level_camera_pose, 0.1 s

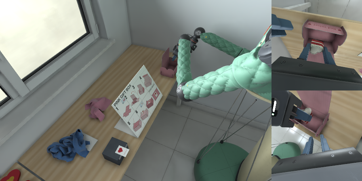R 332 910 1325, -55 82 -13, -23 0 97, 24. L 245 908 1272, -26 93 25, -57 6 -82, 43. Base. Camera 1802, -7 70 71, 100 10 0
R583727581445582487477500597024 L561727568474593525443506418043 B500500500

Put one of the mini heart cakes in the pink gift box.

R583728582445582487477500597024 L561727569473593525443506418042 B500505497
